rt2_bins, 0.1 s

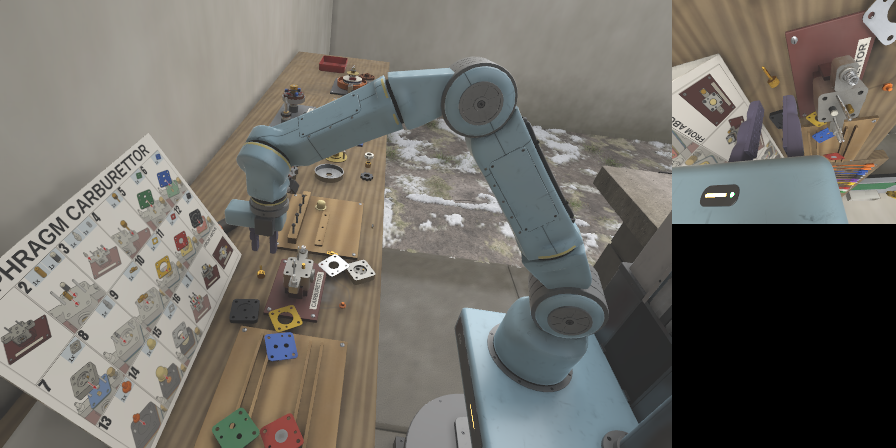R 609 -26 79, 0 0 -100, -100 0 0, 24. Camera 453 536 579, 5 -80 -60, -99 -12 8

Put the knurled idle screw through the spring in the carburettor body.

0 130 129 124 128 127 144 171
